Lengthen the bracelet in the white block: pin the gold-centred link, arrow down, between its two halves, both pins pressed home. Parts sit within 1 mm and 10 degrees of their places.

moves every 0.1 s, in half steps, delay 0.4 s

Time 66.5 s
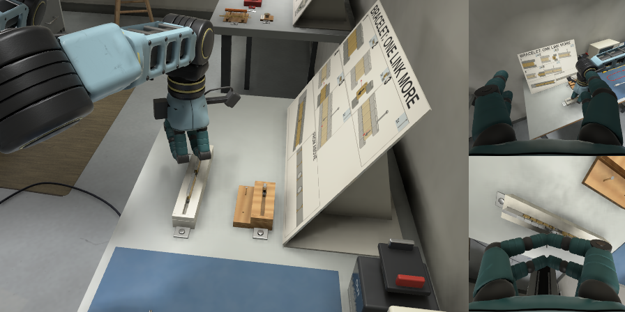C538 R482622405496600499529500404000t519495609i519506609m481506609r481494609e453552337 L458536459588530464458515410112t519566631i519434631m481434631r481566631e382588500

R499498494500552500500
R499498494500552500500
R499500494500552500500
R499500496500554500500
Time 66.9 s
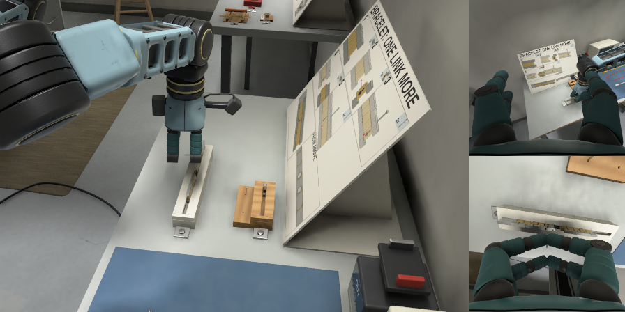C538 R482622405496600500501500400000t519495609i519506609m481506609r481494609e453551337 L458536459588530464458515410112t519566631i519434631m481434631r481566631e382588500

R499500496500554500500e493488504
R501500496500554500500
R501500496500552500500
R501500494500552500500
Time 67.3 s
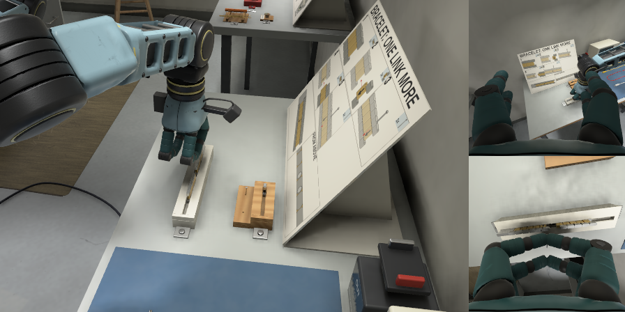C538 R482622405496600501473500404000t519495609i519506609m481506609r481494609e452549336 L458536459588530464458515410112t519566631i519434631m481434631r481566631e382588500

R503500493500552500500
R503500493500552500500
R503500495500552500500
R503502495500552500500
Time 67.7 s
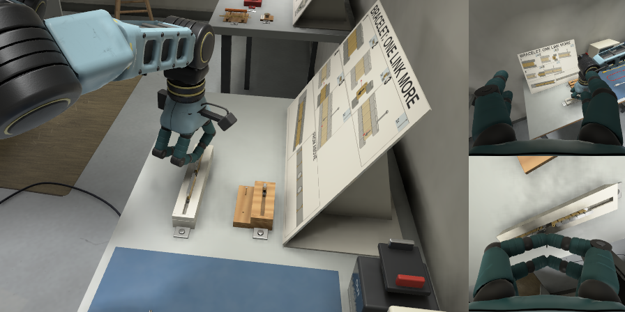C538 R482622404496600502446500416000t519495609i519506609m481506609r481494609e452547336 L458536459588530464458515410112t519566631i519434631m481434631r481566631e382588500

R503502495500554500500e500500498
R505502495502554500500
R507502494502554500500
R507502494500552500500
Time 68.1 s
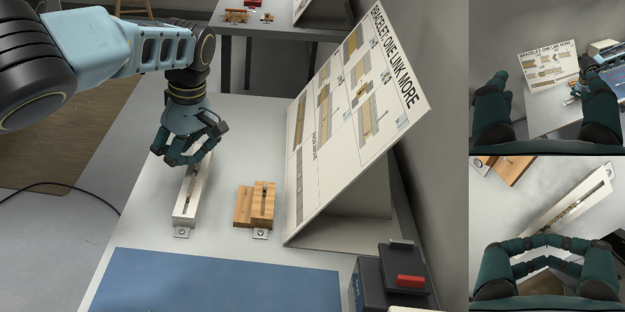C538 R483622404497600503425500434000t519495609i519506609m481506609r481494609e451546336 L458536459588530464458515410112t519566631i519434631m481434631r481566631e382588500

R507502494500552500500e500502500
R505502495500552500500e505508497
R505502495500554500500
R507502494500554500500
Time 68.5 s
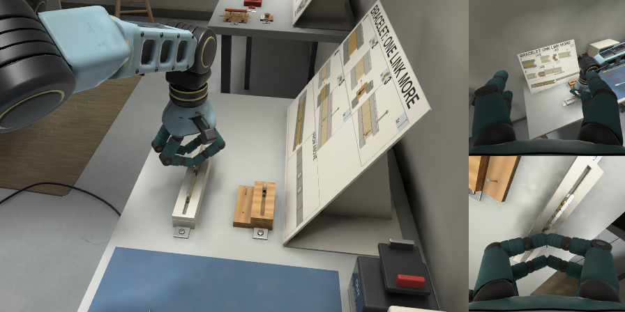C538 R484623403498600504409500458000t519495609i519506609m481506609r481494609e451545336 L458536459588530464458515410112t519566631i519434631m481434631r481566631e382588500

R507504496500552500500
R505504497502550500500e502504502
R503504497502536500500
hold
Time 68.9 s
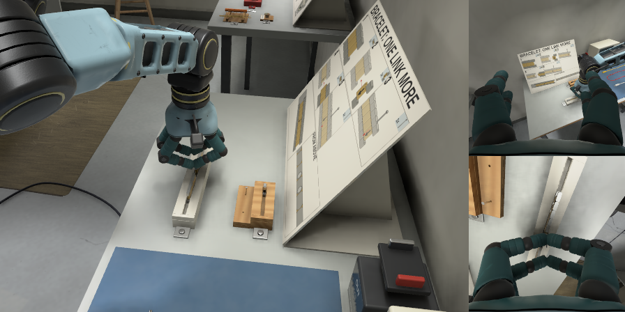C538 R485623403499600505401500485000t519495609i519506609m481506609r481494609e451546335 L458536459588530464458515410112t519566631i519434631m481434631r481566631e382588500

R500500498500510500500i500497498m500497498r500503498
Ri500498499m500498499r500502499
hold
hold
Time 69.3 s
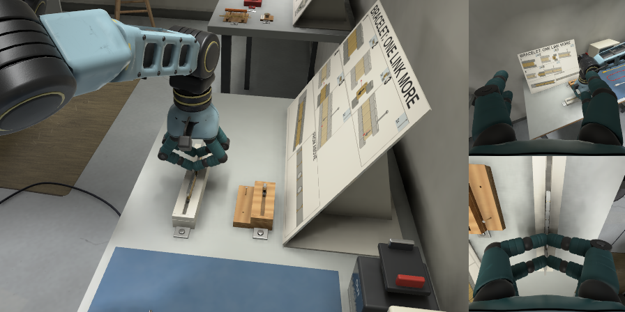C538 R486624403500600505400500510000t519495609i519506609m481506609r481494609e451546335 L458536459588530464458515410112t519566631i519434631m481434631r481566631e382588500

R500502498
R500504498
R500506500
R498508500
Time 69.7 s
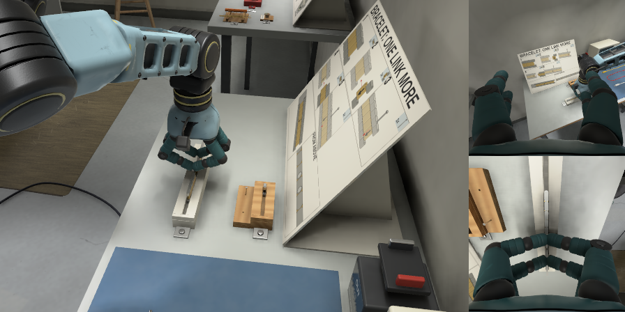C538 R486624403500600505401500512000t519495609i519506609m481506609r481494609e451546335 L458536459588530464458515410112t519566631i519434631m481434631r481566631e382588500

R498508500
R498506500
R498504500
hold
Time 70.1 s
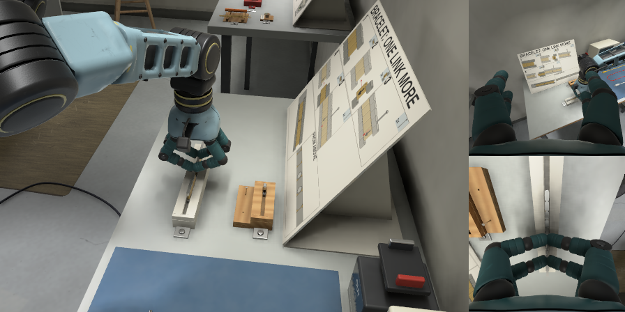C538 R487625403500600505401500512000t519495609i519506609m481506609r481494609e451546336 L458536459588530464458515410112t519566631i519434631m481434631r481566631e382588500

hold
hold
R499500496
hold
